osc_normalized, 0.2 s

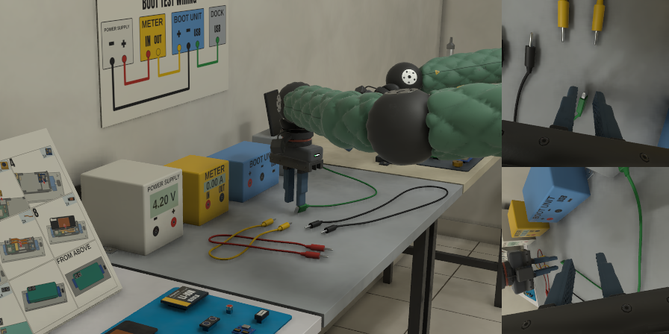R 753 -527 871, 59 48 -65, -21 -68 -70, 30. L 838 -289 798, 0 0 -100, 85 -53 0, 22. Base. Camera 587 1404 1349, 19 -94 -27, -98 -20 1

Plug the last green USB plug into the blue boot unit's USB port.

[0.000, 0.000, 0.000, 0.000, 0.000, 0.000, 0.46, 0.003, 0.001, -0.085, 0.000, 0.000, 0.000, 0.60, 0.000, 0.000, 0.000]
